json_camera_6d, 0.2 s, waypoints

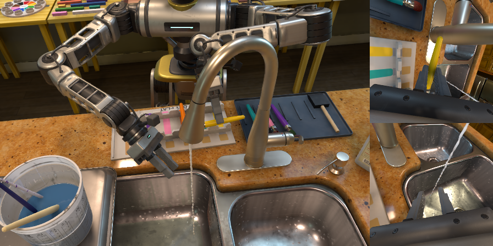R -38 126 824, 69 72 13, -25 40 -88, 30. L 96 -13 858, 24 95 18, 0 19 -98, 16. Base. Camera 1626, -4 -71 -71
{"right": {"position": [-0.038, 0.126, 0.824], "rotation": [0.682, -0.574, -0.454, -0.252, 0.398, -0.882], "gripper": 0.030}, "left": {"position": [0.096, -0.013, 0.858], "rotation": [0.970, -0.240, -0.044, 0.002, 0.189, -0.982], "gripper": 0.016}, "base": [0.000, 0.000, 0.000]}

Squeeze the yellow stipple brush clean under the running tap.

{"right": {"position": [-0.034, 0.130, 0.825], "rotation": [0.680, -0.575, -0.454, -0.252, 0.398, -0.882], "gripper": 0.030}, "left": {"position": [0.068, 0.108, 0.795], "rotation": [0.689, -0.420, -0.591, -0.656, -0.016, -0.754], "gripper": 0.000}, "base": [0.000, 0.000, 0.000]}
